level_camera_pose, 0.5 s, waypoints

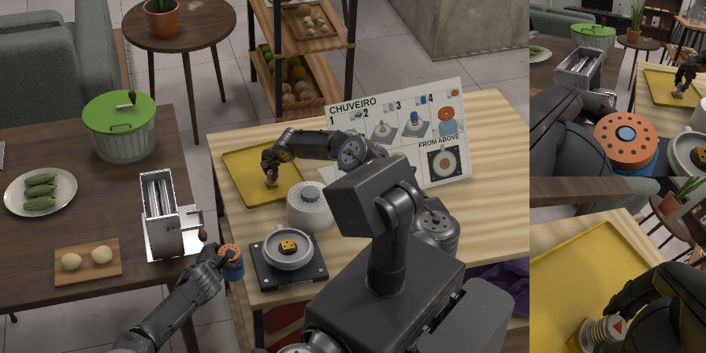R -23 1363 1552, 0 100 0, -45 0 89, 21, tips 12 20 105, 20 54 106, 6 53 106, -8 34 56, -18 33 50. L -118 1220 1093, 59 66 47, 62 0 -78, 49, tips 13 -9 104, 20 -71 105, 6 -72 105, -9 -36 47, -18 -35 42. Base. Camera 1412, -2 66 75, 100 3 0
R494841638500600500455500589021t500500500i500500500m500500500r500500500l500500500 L471805523559566547562500422049t500500500i500500500m500500500r500500500l500500500 B500500500

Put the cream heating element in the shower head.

R492825620499600500455500589005t502514496i499493497m500496497r500500497l501500498 L471805523558566547563500422034t503461488i499520497m499520495l501501501
